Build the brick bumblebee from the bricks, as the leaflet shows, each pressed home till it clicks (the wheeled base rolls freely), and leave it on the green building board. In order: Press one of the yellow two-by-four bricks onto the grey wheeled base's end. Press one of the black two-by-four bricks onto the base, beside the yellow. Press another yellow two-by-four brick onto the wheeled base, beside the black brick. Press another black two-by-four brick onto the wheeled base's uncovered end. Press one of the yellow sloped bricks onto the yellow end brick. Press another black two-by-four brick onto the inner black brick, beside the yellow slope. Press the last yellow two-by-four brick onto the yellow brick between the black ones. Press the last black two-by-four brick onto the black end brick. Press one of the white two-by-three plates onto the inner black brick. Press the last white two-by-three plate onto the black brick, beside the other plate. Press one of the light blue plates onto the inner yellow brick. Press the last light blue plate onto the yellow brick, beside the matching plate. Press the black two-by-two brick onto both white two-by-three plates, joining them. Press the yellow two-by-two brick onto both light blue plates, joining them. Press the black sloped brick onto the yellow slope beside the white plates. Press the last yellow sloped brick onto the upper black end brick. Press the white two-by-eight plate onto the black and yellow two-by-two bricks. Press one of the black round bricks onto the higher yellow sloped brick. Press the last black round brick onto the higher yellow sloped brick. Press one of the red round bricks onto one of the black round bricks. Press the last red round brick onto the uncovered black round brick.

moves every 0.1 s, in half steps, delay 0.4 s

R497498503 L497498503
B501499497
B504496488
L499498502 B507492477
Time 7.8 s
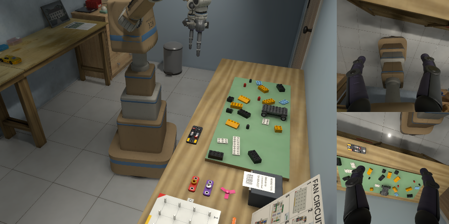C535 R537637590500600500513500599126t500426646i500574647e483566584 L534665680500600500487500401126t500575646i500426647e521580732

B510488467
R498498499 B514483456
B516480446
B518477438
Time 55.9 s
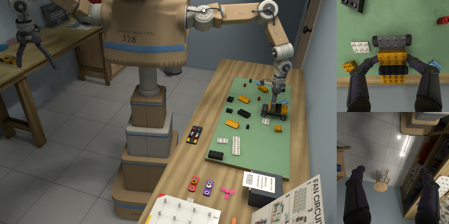C535 R367624508500600500599500489126t500426646i500574647e360552562 L636707562499600499536501593056t500536645i500463646e613593588

L500502500
L499498502t500483496i500526494
Lt500499500i500501500
Lt500502500i500498500
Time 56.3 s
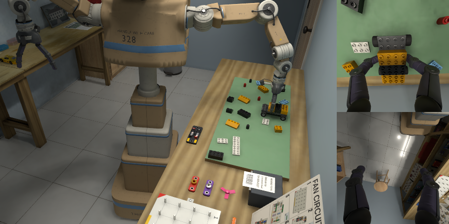C535 R367624508500600500599500489126t500426646i500574647e360552562 L636707562500600499536501593056t500536645i500463646e613593588

Lt500504500i500497500
Lt500506500i500495500
Lt500507501i500495501
Lt500504501i500497501
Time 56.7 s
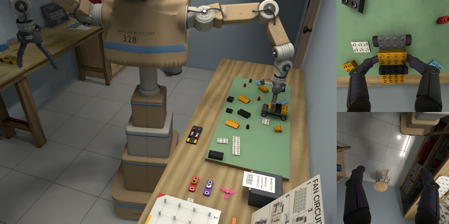C535 R368623508500600500599500489126t500426646i500574647e360552562 L636707562499600500536501593058t500536645i500462646e613592588

hold
Li500501500
hold
hold
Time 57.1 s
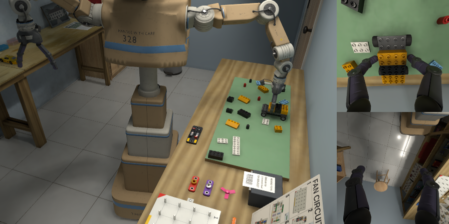C535 R368623508500600500599500489126t500426646i500574647e360552562 L636707562499600500536501593069t500543645i500457646e613593588

L499484502
L497472501500498500500
L489458500500494500500
L480452500500486500500
L459468499499468502500
L439486494500450500500
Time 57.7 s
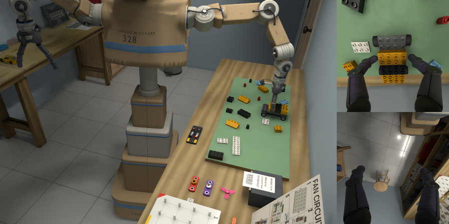C535 R368623508500600500599500489126t500426646i500574647e360552562 L636706562499600500536501593072t500544646i500456647e613592589

L431496493500444500500e498506519
L428498494500442500500
L428498494500440500500
L430498495500442500500
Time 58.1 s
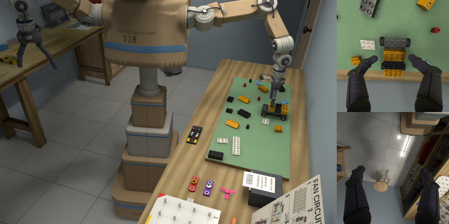C535 R368623508500600500599500489126t500426646i500574647e360552562 L631698562499600499523501597072t500544646i500456647e611587594

L430500495499442502500
L430506495501442503500
L443518496502448501500
L458526496500456500500
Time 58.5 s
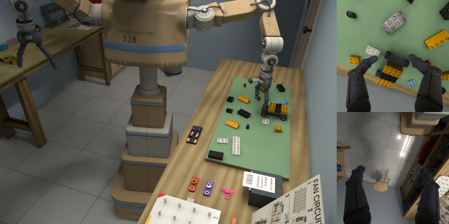C535 R368623508500600500599500489126t500426646i500574647e360552562 L616698560500600500479500598072t500544646i500456647e611588598

L474528499499474502500
L488524501
L497514501
L499504502
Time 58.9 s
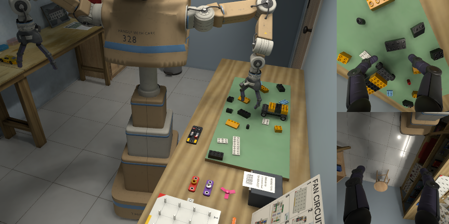C535 R368623508500600500599500489126t500426646i500574647e360552562 L602700558500600500441500581072t500544646i500456647e612591595

hold
hold
hold
L500506504
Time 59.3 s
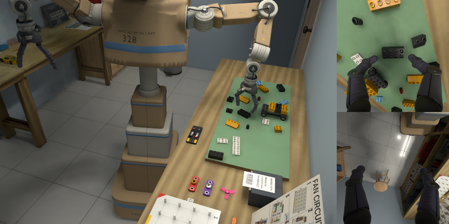C535 R368623508500600500599500489126t500426646i500574647e360552562 L599706558500600500432500573072t500544646i500456647e613593591

L501516507500502500500
L501526507
L499530506
L501524503
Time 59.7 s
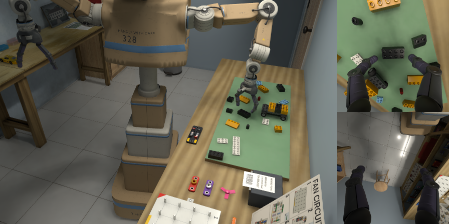C535 R368623508500600500599500489126t500426646i500574647e360552562 L599706558499600500432500574072t500544646i500456647e613593591

L499516502498500499500
hold
hold
hold
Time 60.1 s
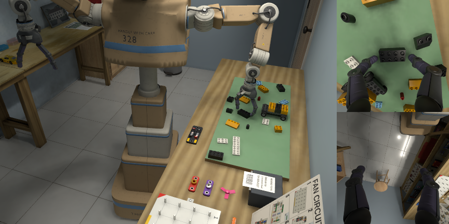C535 R368623508500600500599500489126t500426646i500574647e360552562 L599712559499600500433499574072t500544646i500456647e613596587

L497498501t500495500i500505500
hold
Lt500495500i500505500
Lt500495500i500505500
Lt500495500i500505500
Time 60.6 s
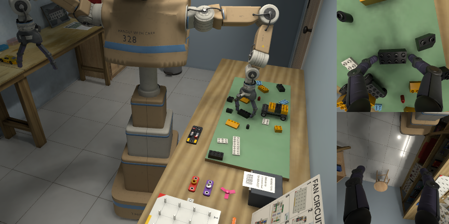C535 R368623508500600500599500489126t500426646i500574647e360552562 L600714559500600500433500574072t500544646i500456647e613597586

Li500508499
Lt500483496i500526494
Lt500471492i500542486
Lt500467489i500546482
Lt500466489i500548481
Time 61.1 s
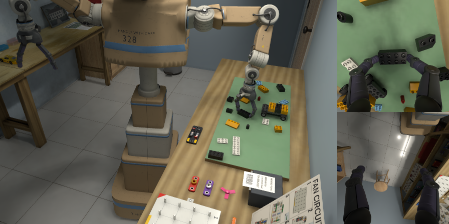C535 R368623508500600500599500489126t500426646i500574647e360552562 L599714559500600500433500574060t500538646i500462647e613597585

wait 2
L499482502
L501466503500502500500e499492526
L505452504500516500500
L511442505500532500500
L527444508500546500500
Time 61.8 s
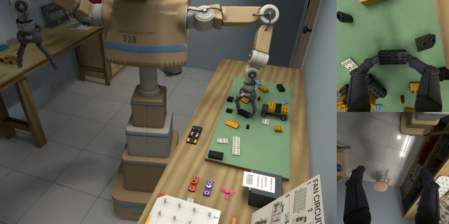C535 R368623508500600500599500489126t500426646i500574647e360552562 L599714559500600500433500574057t500536646i500463646e613597585

L541452512500558500500
L553466515500562500500
L561480516503562499500
L565490516501564498500
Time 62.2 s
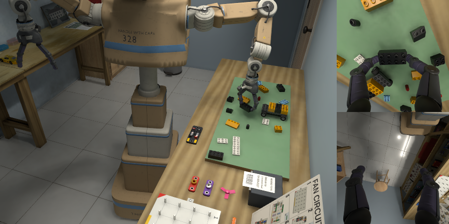C535 R368623508500600500599500489126t500426646i500574647e360552562 L602703559500600500446500584057t500536646i500463646e612592593

L561496515500562500500
L559496516500558500500
L551498514500552500500e501502492
L534502511501536498500e502506496
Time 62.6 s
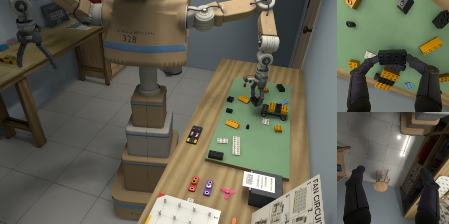C535 R368623508500600500599500489126t500426646i500574647e360552562 L614697562500600500491500600057t500536646i500463646e611587599

L515504505499518497500
L505504502
hold
L499498502
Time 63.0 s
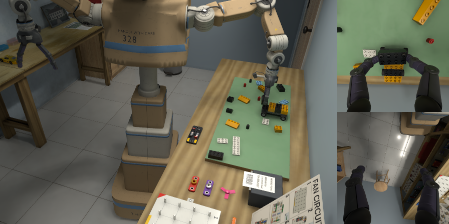C535 R368623508500600500599500489126t500426646i500574647e360552562 L626697565499600501531500595057t500536646i500463646e611586598

hold
L499498502500500500500
hold
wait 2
L497502501
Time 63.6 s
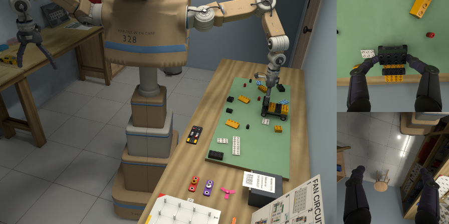C535 R368623508500600500599500488126t500426646i500574647e360552562 L628699565500600500536500593057t500536646i500463646e611587597

L499510502
L499516502
L498518504
L499516502
L498510504
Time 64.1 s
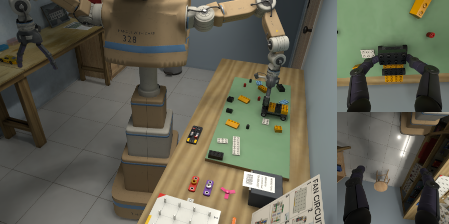C535 R368623508500600500599500489126t500426646i500574647e360552562 L628699565500600501536500593057t500536646i500463646e611587597

L497504501
L497500503
hold
hold
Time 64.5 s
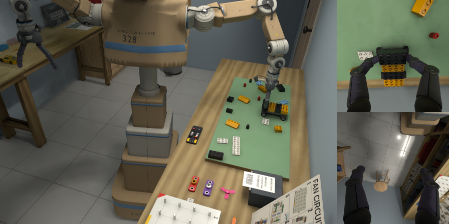C535 R368623508500600500599500489126t500426646i500574647e360552562 L628704565500600501536500593057t500536646i500463646e612589595

L499498502
hold
hold
hold
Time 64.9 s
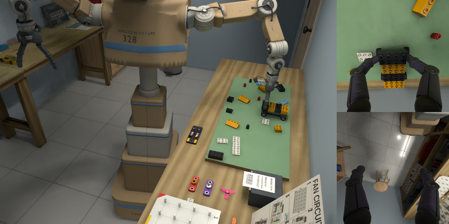C535 R368623508500600500599500489126t500426646i500574647e360552562 L628705565500600501536500593057t500536646i500463646e612590594

hold
L500496500
L502498501
hold
L501498503
L499500502
L499500502
L499502502
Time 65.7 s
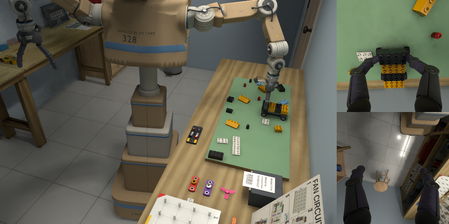C535 R368623508500600500599500489126t500426646i500574647e360552562 L628705565500600501536500593057t500536646i500463646e612590594

L499506502
L497510501
L497516501
L497520501
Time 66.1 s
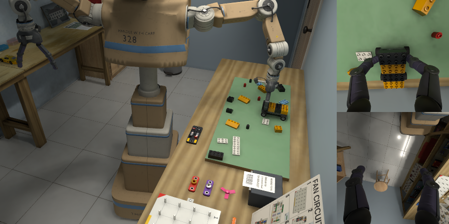C535 R368623508500600500599500489126t500426646i500574647e360552562 L629705565500600500536500593057t500536646i500463646e612590593

L499522502
hold
hold
hold
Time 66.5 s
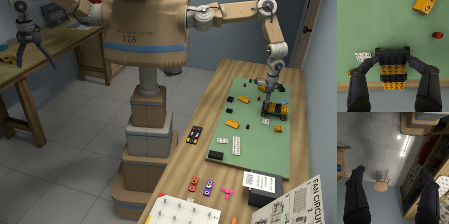C535 R367624508500600500599500489126t500426646i500574647e360552562 L628707565500600500536500593056t500536645i500463646e612591593

hold
L500508500
L500500500t500475494i500537489
L500500500t500491498i500514498
